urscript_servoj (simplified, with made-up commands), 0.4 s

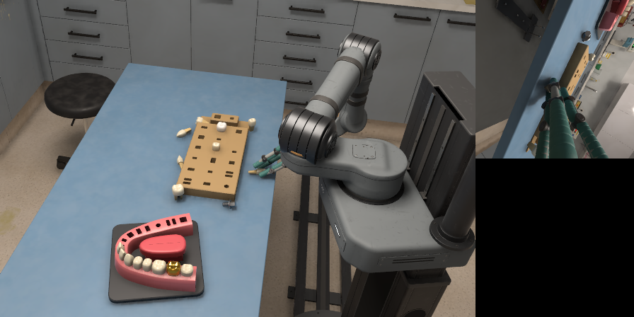R joints 15 112 68 105 29 69 17, 246 -309 872, 82 1 -58, 27 87 41, 22. Torso joints 819. Base. Camera 505 818 1869, -13 -76 -64, -99 12 5
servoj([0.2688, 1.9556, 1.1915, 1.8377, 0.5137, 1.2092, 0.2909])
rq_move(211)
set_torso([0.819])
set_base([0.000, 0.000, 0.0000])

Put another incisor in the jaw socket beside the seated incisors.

servoj([0.2638, 1.9649, 1.1736, 1.8538, 0.5175, 1.2099, 0.2917])
rq_move(220)
set_base([0.000, 0.000, -0.0001])
